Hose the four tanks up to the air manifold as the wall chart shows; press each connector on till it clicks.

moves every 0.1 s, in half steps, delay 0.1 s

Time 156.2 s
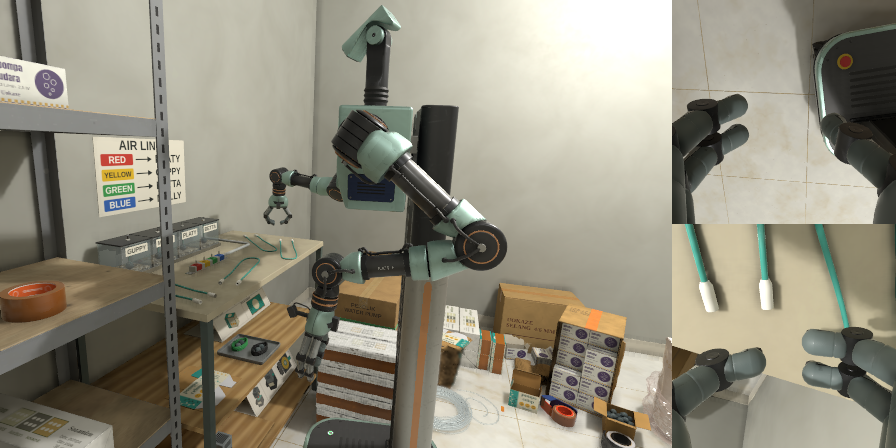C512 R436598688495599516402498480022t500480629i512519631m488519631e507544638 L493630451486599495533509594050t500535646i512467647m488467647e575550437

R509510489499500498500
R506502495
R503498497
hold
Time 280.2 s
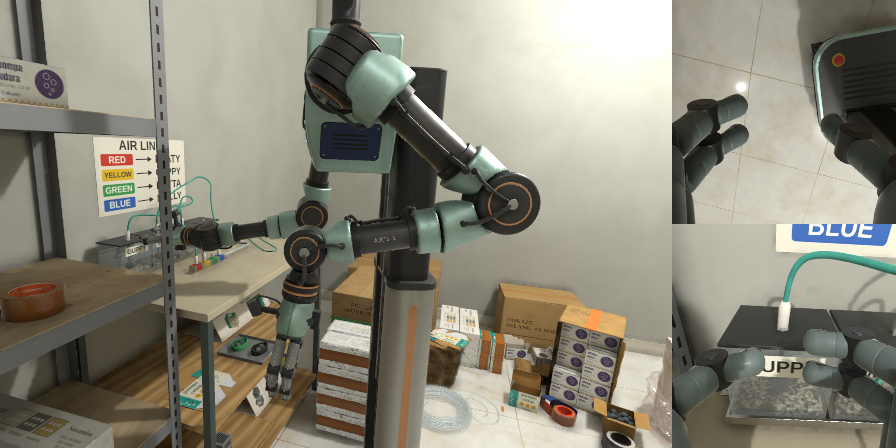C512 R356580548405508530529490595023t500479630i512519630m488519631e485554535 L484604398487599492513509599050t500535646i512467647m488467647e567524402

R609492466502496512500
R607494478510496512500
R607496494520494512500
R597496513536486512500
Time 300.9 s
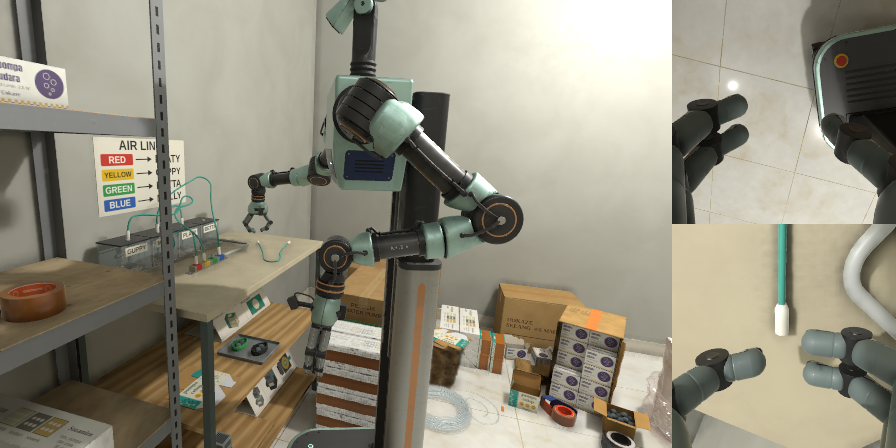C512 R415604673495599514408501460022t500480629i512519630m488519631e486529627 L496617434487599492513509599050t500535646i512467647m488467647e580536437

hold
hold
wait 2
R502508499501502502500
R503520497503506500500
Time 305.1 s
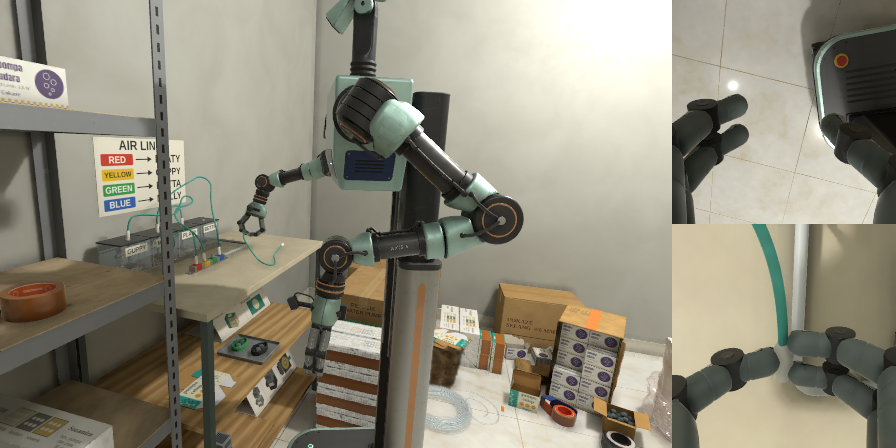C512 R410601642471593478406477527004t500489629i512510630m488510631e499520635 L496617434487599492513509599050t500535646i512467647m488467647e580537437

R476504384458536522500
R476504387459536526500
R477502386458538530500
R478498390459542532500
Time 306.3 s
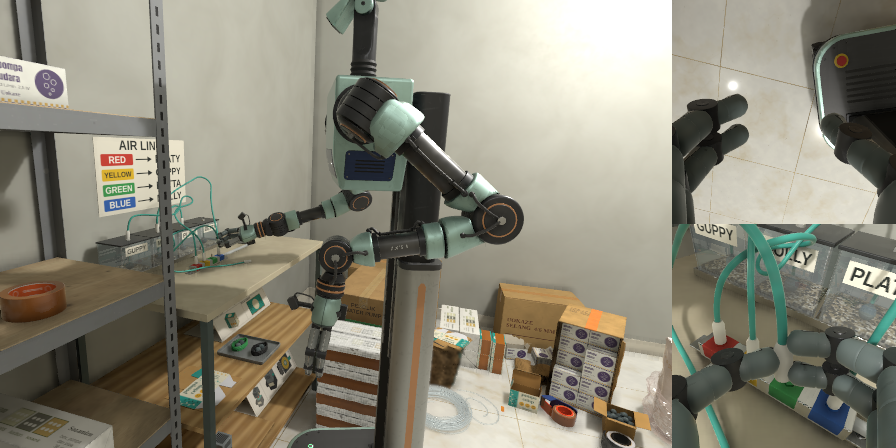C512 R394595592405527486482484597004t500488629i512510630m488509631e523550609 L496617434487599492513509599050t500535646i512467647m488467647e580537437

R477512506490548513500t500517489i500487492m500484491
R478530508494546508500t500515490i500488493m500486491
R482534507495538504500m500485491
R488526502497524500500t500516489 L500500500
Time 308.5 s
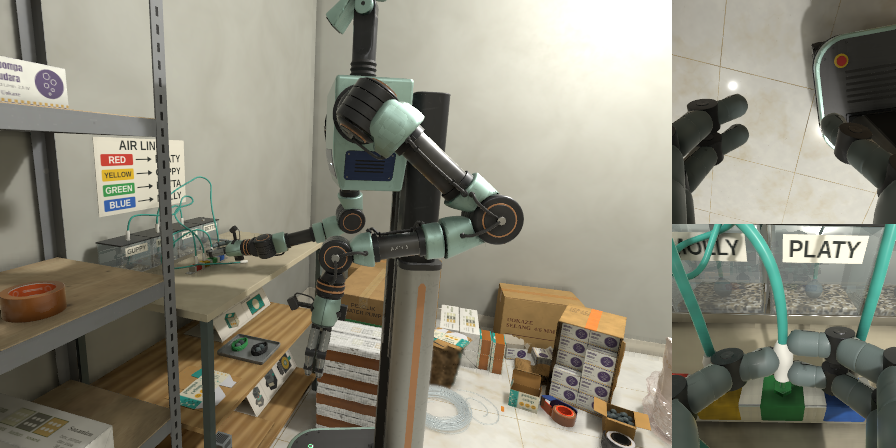C512 R387605595406518530529493595004t500488630i512510631m488509632e516565581 L496617434487599492513509599050t500535646i512467647m488467647e580537437

Rt500519486i500485490m500482488
Rt500521484i500483489m500481487
hold
hold
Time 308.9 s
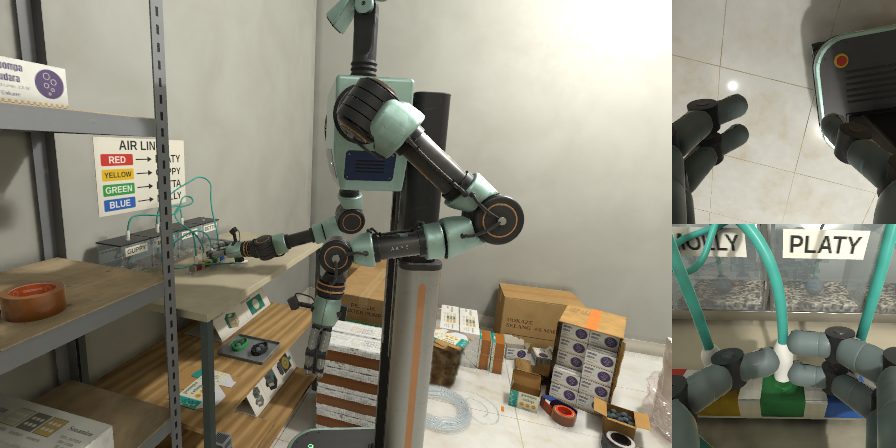C512 R387606595406518530529493595004t500489630i512510631m488509632e515565580 L496617434487599492513509599050t500535646i512467647m488467647e580537437

R501510502
R501516502
R501520502
R501526502
R501528502
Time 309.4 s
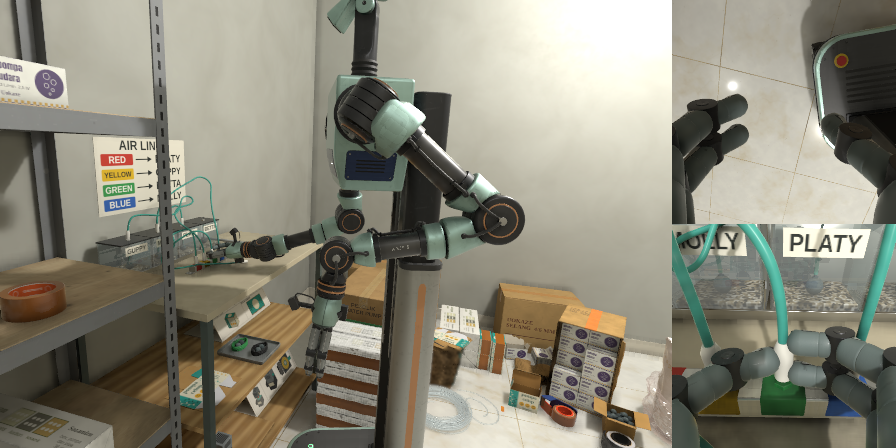C512 R387606595406517530529493595004t500489630i512510631m488509632e514565580 L496617433487599492513509599050t500535646i512467647m488467647e580536437

R501528502
hold
hold
R501522502
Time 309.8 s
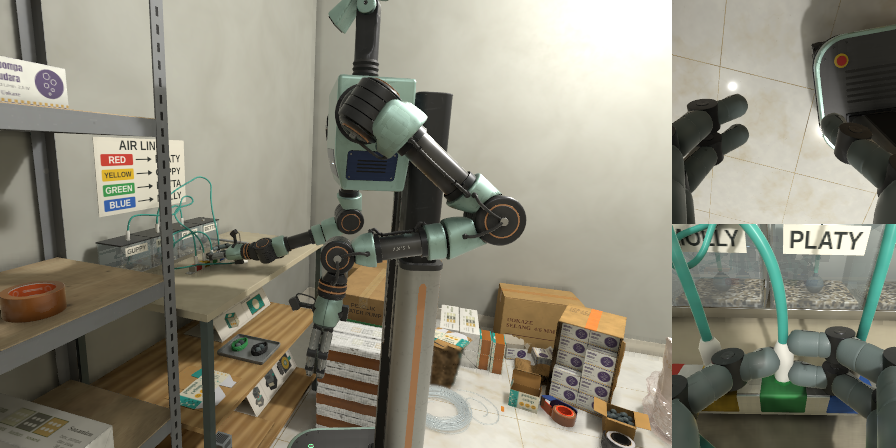C512 R387607594406516530529493595004t500489629i512510631m488510632e513565580 L497617433487599493513509599050t500535646i512467647m488467647e580536437

R501514502
R501510502
R501506502
hold
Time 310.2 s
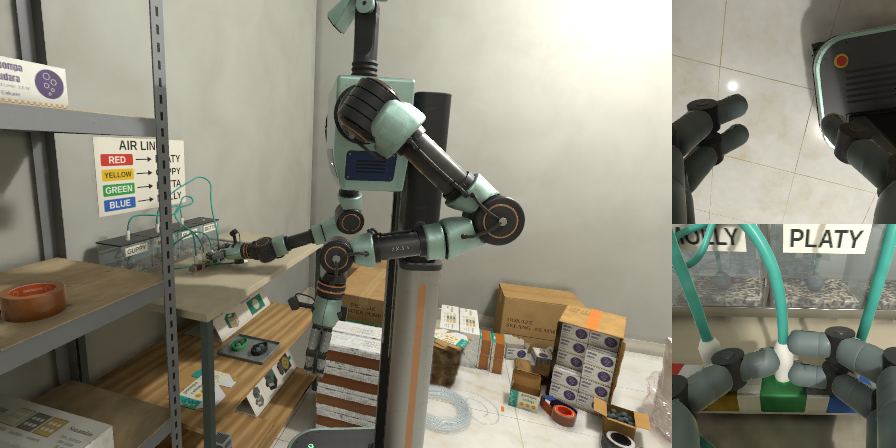C512 R387607595406518530529493595004t500489629i512510631m488509632e514565580 L496617434487599492513509599050t500535646i512467647m488467647e580537437

hold
R501502502
R501500502
hold
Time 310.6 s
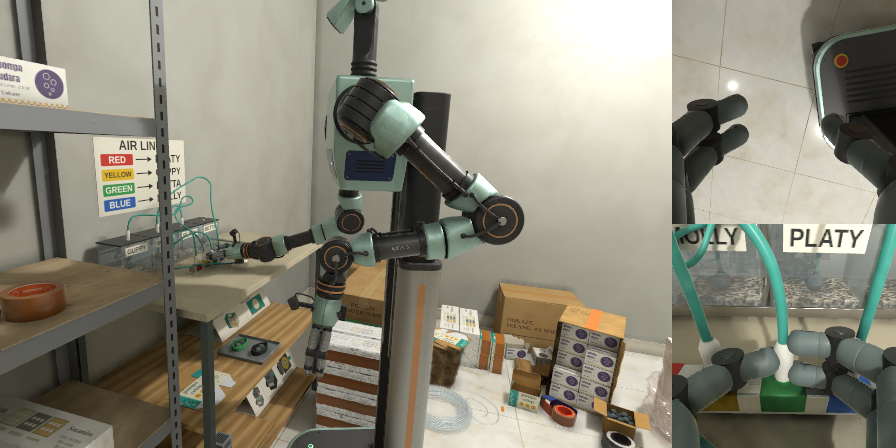C512 R387607595406518530529493595004t500489630i512510631m488509632e515565580 L496617434487599492513509599050t500535646i512467647m488467647e580537437

hold
Rt500515489i500489492m500487491
Rt500503496i500499497m500498496
Rt500494500i500506500m500507499
Rt500493500i500507500m500508499
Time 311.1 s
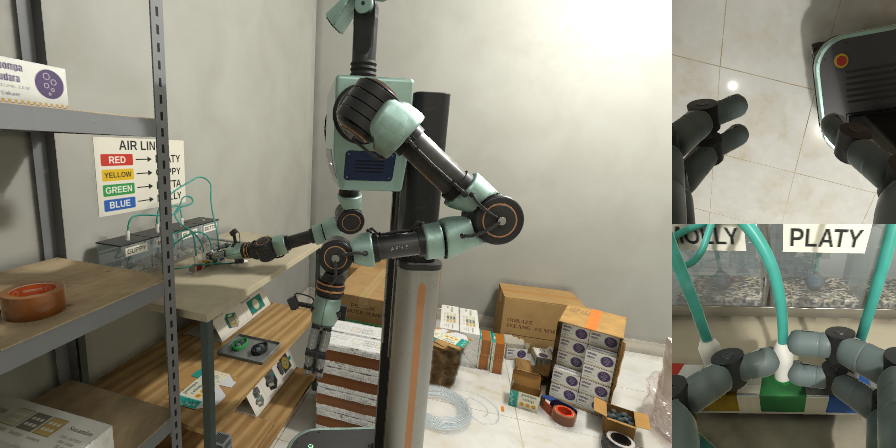C512 R387607595406518530529493595005t500488629i512510630m488510631e515565580 L496617434487599492513509599050t500535646i512467647m488467647e580537437

Rt500493501i500507501m500508500
Rt500495501m500507501
Rt500496501i500504501
Rm500504501
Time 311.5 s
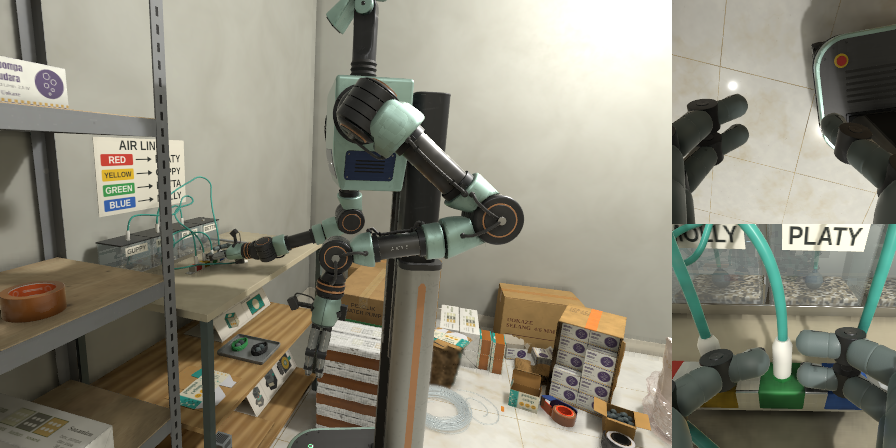C512 R388607595406518530529493595017t500482629i512516630m488516630e515565580 L496617434487599492514509599050t500535646i512467647m488467647e580537437

R496500501i500503501
R496500501500500500500m500503501
hold
Rt500498501
R497498500t500496501i500505501m500504501
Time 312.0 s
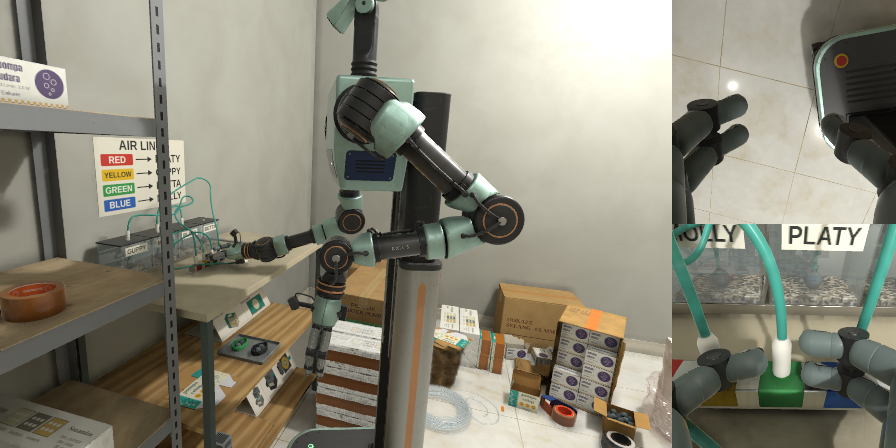C512 R388607595406519530529493595020t500481629i512517630m488518630e515565580 L496617434487599492514509599050t500535646i512467647m488467647e580537437

R510498497m500504502
R531496490i500505501
R560496481498492501500t500500501i500501500m500499500
R582492476499480498500t500502500i500498500m500498499
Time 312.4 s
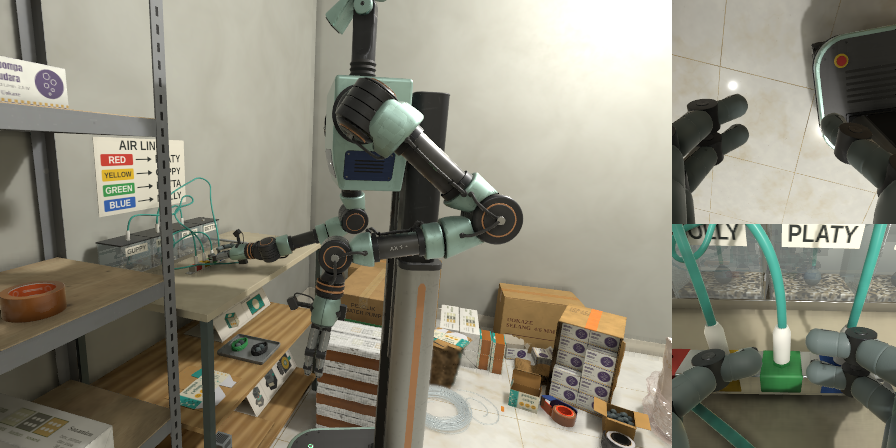C512 R392607593406519529529493596027t500477630i512522631m488522632e518565580 L496617434487599492513509599050t500535646i512467647m488467647e580537437

R574490477504462489500
R550488479510446484500m500498499
R523488478515440480500
R507488474519440479500
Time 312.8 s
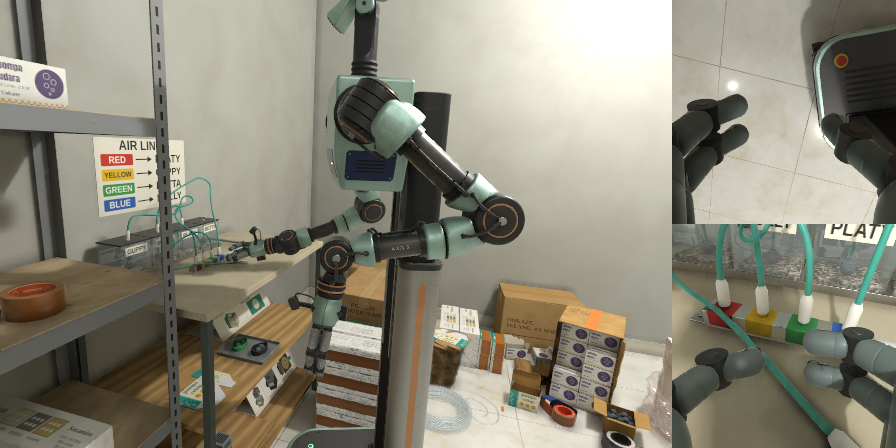C512 R406606587404527500497488599023t500479630i512519631m488520631e533557592 L496617434487599492513509599050t500535646i512467647m488467647e580537437

R496486477515458487500
R496488485509476492500
R498492491508488494500
R499492493508490494500
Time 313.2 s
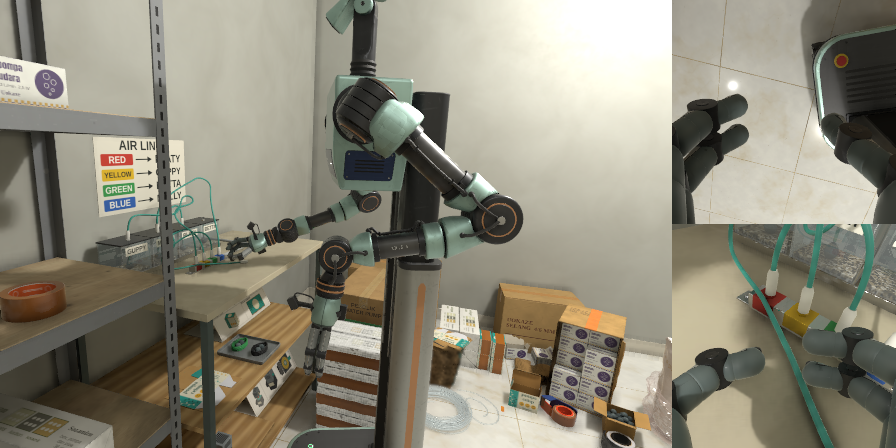C512 R406604583410537478469480593023t500479630i512519631m488519630e530549607 L496617434487599492514509599050t500535646i512467647m488467647e580537437

R498492491505490493500
R496492493505490493500
R498494494506490495500
R498494491506488495500
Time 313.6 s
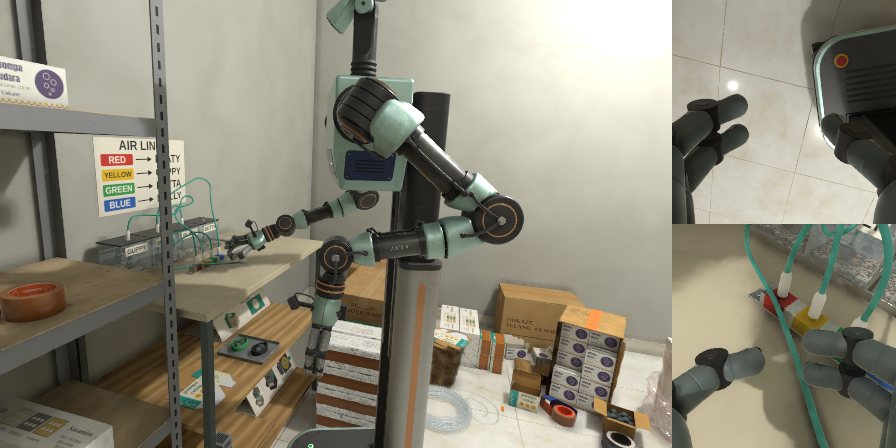C512 R406603581414542472461477589023t500479630i512519631m488519630e529547610 L496617434487599492513509599050t500535646i512467647m488467647e580537437

R498494491506488495500
R498492491508486494500
R497482487518472485500
R494472484531458474500
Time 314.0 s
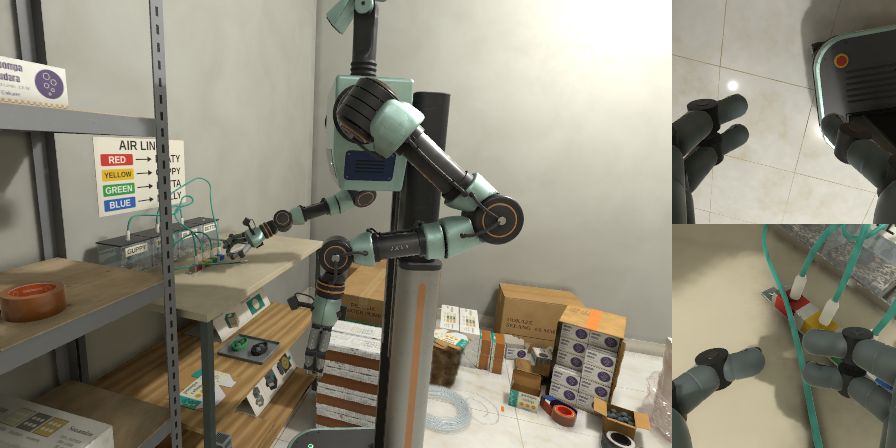C512 R406602579420548466450475582023t500479630i512519631m488519630e526545614 L496617434487599492513509599050t500535646i512467647m488467647e580537437

R495468494538458468500
R501468510543464464500
R507470530545476460500
R513474549545488457500
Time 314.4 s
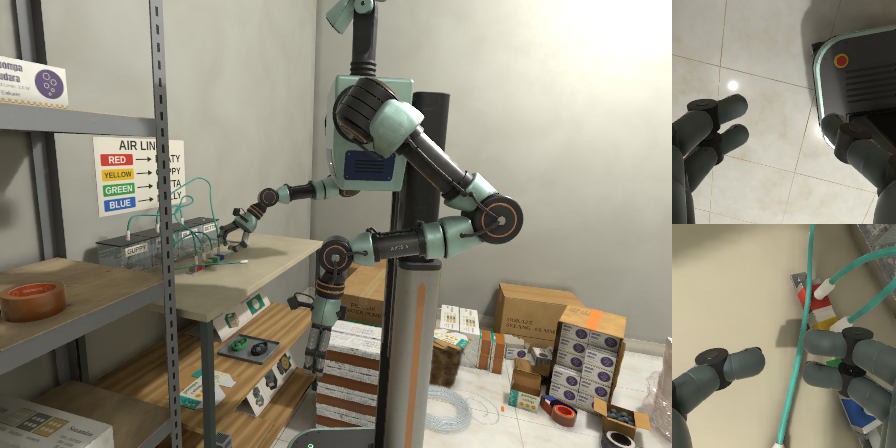C512 R406596580446577465422470555023t500479630i512519631m488519630e513537624 L496617434487599492513509599050t500535646i512467647m488467647e580537437

R519488560542504454500
R524500563538520452500
R527520551530534451500
R525536533521544451500
